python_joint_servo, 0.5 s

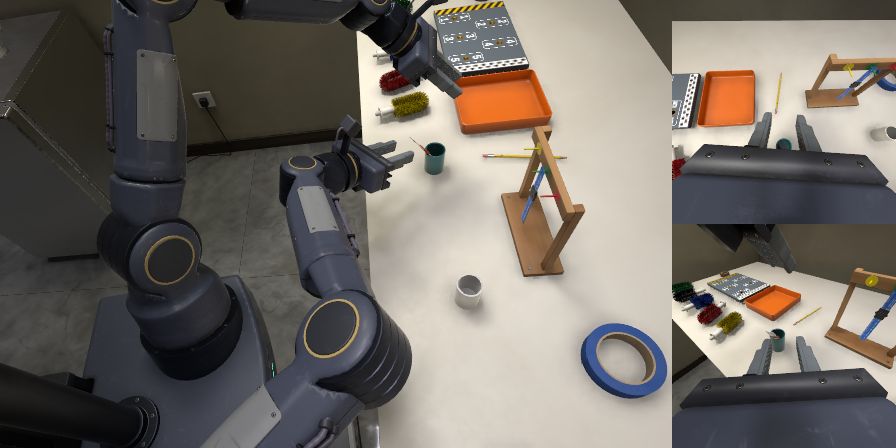R joints -37 92 52 68 36 -64 92, 453 401 164, 77 49 -40, 56 -83 7, 34. L joints 45 26 14 82 18 35 112, 574 484 228, 66 -15 -73, -24 -97 -2, 34. Torso joints 531. Camera 360 -133 747, -6 56 -82, 98 -11 -15
right.servo_j([-0.644, 1.609, 0.914, 1.194, 0.632, -1.110, 1.611])
right.gripper.move(0.034)
left.servo_j([0.787, 0.457, 0.250, 1.425, 0.316, 0.611, 1.955])
left.gripper.move(0.034)
torso.move(0.531)

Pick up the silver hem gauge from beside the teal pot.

right.servo_j([-0.834, 1.762, 0.927, 0.855, 0.642, -1.149, 1.660])
left.servo_j([0.785, 0.457, 0.249, 1.425, 0.315, 0.610, 1.957])
